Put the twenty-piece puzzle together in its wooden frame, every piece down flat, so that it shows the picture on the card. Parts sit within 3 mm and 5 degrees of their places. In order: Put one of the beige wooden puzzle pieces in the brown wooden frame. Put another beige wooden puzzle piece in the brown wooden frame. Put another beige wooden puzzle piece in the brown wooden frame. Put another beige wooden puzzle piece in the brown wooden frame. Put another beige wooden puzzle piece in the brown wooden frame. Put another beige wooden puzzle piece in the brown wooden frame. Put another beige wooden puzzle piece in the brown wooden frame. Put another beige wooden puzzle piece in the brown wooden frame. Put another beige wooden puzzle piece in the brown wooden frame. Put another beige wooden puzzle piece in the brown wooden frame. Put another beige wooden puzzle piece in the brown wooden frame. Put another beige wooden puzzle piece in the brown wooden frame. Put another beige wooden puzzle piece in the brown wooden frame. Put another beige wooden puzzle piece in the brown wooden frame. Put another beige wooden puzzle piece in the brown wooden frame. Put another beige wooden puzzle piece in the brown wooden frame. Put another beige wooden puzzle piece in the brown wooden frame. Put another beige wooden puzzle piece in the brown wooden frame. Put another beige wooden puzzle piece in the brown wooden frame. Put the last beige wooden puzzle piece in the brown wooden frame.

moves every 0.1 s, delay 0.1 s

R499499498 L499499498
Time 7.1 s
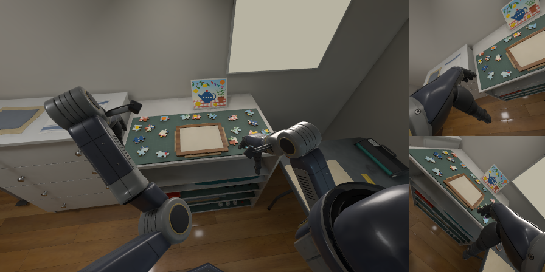C546 R540620339500600500468500595096t515488623i521606624m504606625r487607622l472604602e585622271 L431599343500600500532500405096t515512623i521394624m504394625r487393622l472396602e477600279 E481546

B502499499
B508497497
R500500500 B517495494
B525493491
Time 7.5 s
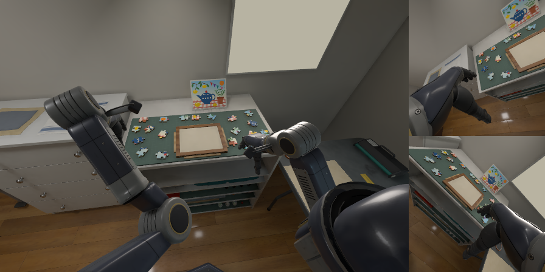C546 R540620339500600500468500595096t515488623i521606624m504606625r487607622l472604602e585622273 L431598343500600500532500405096t515512623i521394624m504394625r487393622l472396602e477600280 E481546

B532490488
B538487486
B544486484
L501500499 B548485483
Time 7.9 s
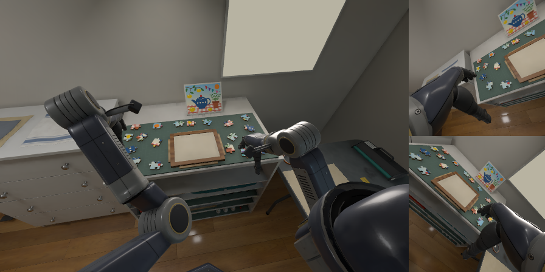C546 R540620339500600500468500595096t515488623i521606624m504606625r487607622l472604602e585622270 L431599343500600500532500405096t515512623i521394624m504394625r487393622l472396602e477600277 E481546

B551483481
B553482480
B554482480
B554483480
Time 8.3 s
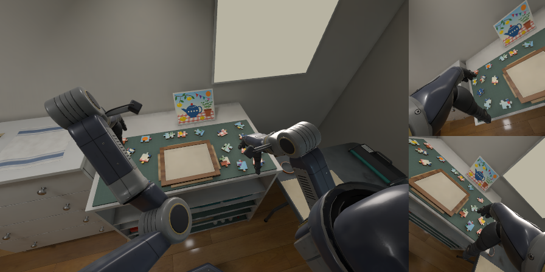C546 R540620339500600500468500595096t515488623i521606624m504606625r487607622l472604602e585622269 L431599343500600500532500405096t515512623i521394624m504394625r487393622l472396602e477600276 E481546

B552483481
B549484482
B546485483
B541487485
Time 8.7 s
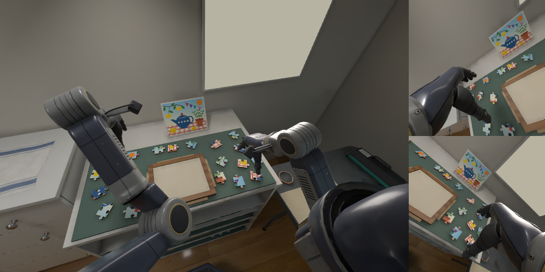C546 R540620338500600500468500595096t515488623i521606624m504606625r487607622l472604602e585622268 L431599342500600500532500405096t515512623i521394624m504394625r487393622l472396602e477600275 E481546

B534489488
B527491490
B520494492
B512497495
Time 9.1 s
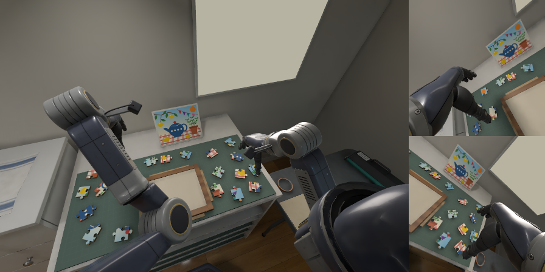C546 R540620338500600499468500595096t515488623i521606624m504606625r487607622l472604602e585622270 L431599342500600500532500405096t515512623i521394624m504394625r487393622l472396602e477600277 E481546

hold
hold
hold
hold
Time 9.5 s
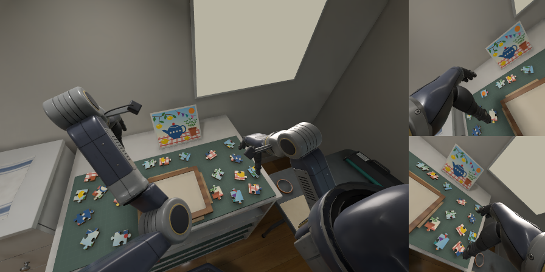C546 R540620338500600500468500595096t515488623i521606624m504606625r487607622l472604602e585622271 L431599342500600500532500405096t515512623i521394624m504394625r487393622l472396602e477600279 E481546

hold
hold
hold
hold
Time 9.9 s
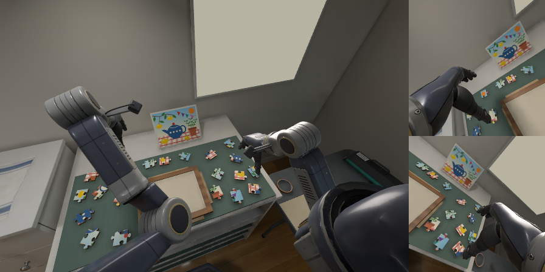C546 R540620339500600500468500595096t515488623i521606624m504606625r487607622l472604602e585622271 L431599343500600500532500405096t515512623i521394624m504394625r487393622l472396602e477600279 E481546

hold
R499501498 L499502498
R499508499e500508501 L499508499e500508500
R500516499e501516502 L500515499e500516501
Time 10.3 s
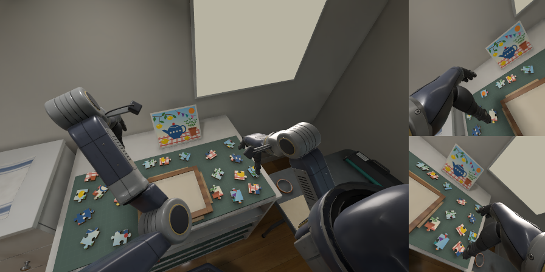C546 R540620339500600500468500595096t515488623i521606624m504606625r487607622l472604602e585622271 L431599343500600500532500405096t515512623i521394624m504394625r487393622l472396602e477601279 E481546

R500521499e500521501 L500521499e500521500
R500525499e497524496 L499525499e499524498
R499524498e497523496 L499524498e499523498
R499520498e499520500 L499520498e500520500
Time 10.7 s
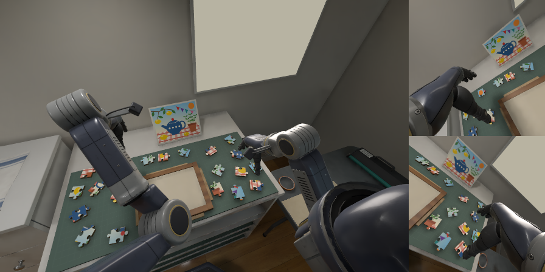C546 R540622339500600500468500595096t515488623i521606624m504606625r487607622l472604602e584623270 L431600343500600500532500405096t515512623i521394624m504394625r487393622l472396602e477601278 E481546

R499519499e500519501 L500519498e500519500
R499518499e501519502 L500518499e500519501
R500518499e501519502 L499518499e499519501
R500519498e500519501 L499519499e499520501
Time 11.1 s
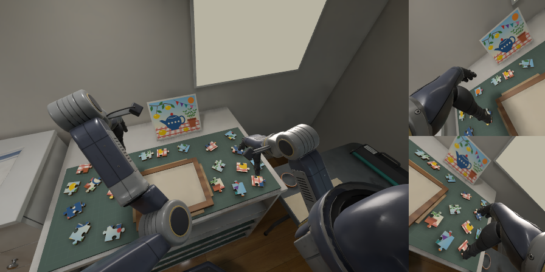C546 R540622339500600500468500595096t515488623i521606624m504606625r487607622l472604602e584622270 L431601343500600500532500405096t515512623i521394624m504394625r487393622l472396602e477600278 E481546

R499516498e502518504 L499517498e500518502
R499509498e505512508 L499510498e500512503
hold
hold
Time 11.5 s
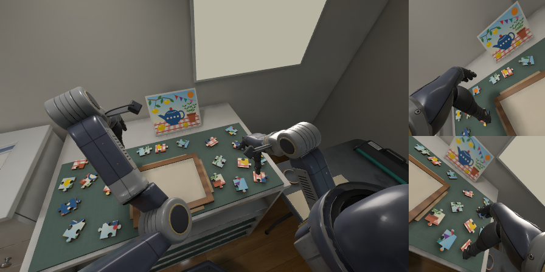C546 R540620338500600500468500595096t515488623i521606624m504606625r487607622l472604602e585622271 L431599343500600500532500405096t515512623i521394624m504394625r487393622l472396602e477600279 E481546

R499500499
hold
hold
E505502
E525511
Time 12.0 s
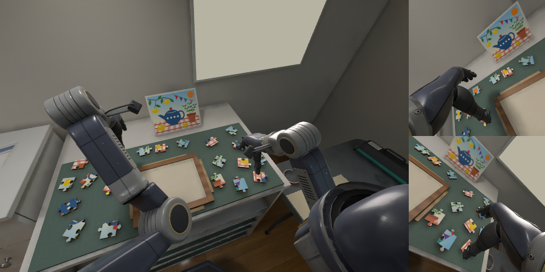C546 R540620339500600500468500595096t515488623i521606624m504606625r487607622l472604602e585622272 L431599343500600500532500405096t515512623i521394624m504394625r487393622l472396602e477600279 E481546

E552523
E570531
E567530
E544520
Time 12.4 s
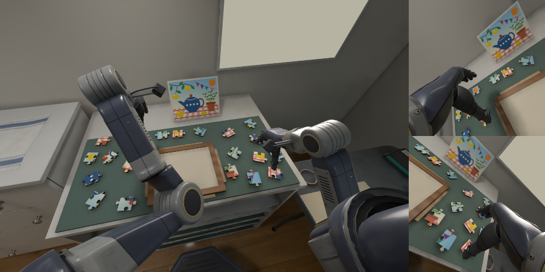C550 R558619331500600500485500599096t515488623i521606624m504606625r487607622l472604602e591620256 L452597354500600500515500401096t515512623i521394624m504394625r487393622l472396602e486599283 E491550

hold
hold
hold
hold
